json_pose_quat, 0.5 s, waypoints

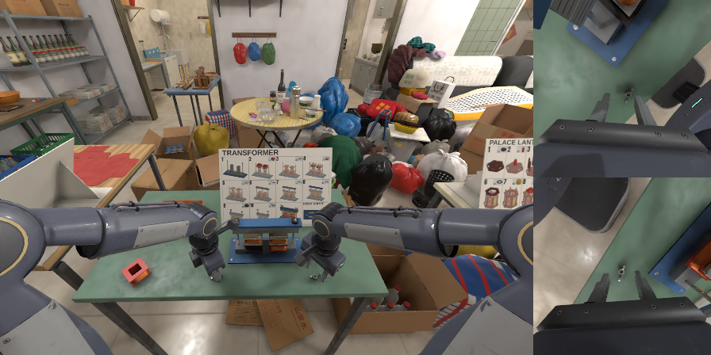R 381 -152 42, 1 0 -100, 76 65 1, 44. L 386 156 40, 0 0 -100, -82 -57 0, 44. Base. Camera 60 -1 627, 80 -1 -60, -1 -100 0
{"right": {"position": [0.381, -0.152, 0.042], "rotation": [0.002, 0.420, 0.907, 0.003], "gripper": 0.044}, "left": {"position": [0.386, 0.156, 0.040], "rotation": [0.001, -0.885, 0.465, 0.000], "gripper": 0.044}, "base": [0.000, 0.000, 0.000]}

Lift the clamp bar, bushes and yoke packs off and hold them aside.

{"right": {"position": [0.415, -0.100, 0.178], "rotation": [0.003, 0.524, 0.852, -0.001], "gripper": 0.050}, "left": {"position": [0.426, 0.203, 0.152], "rotation": [-0.002, -0.737, 0.676, -0.001], "gripper": 0.076}, "base": [0.000, 0.000, -0.001]}
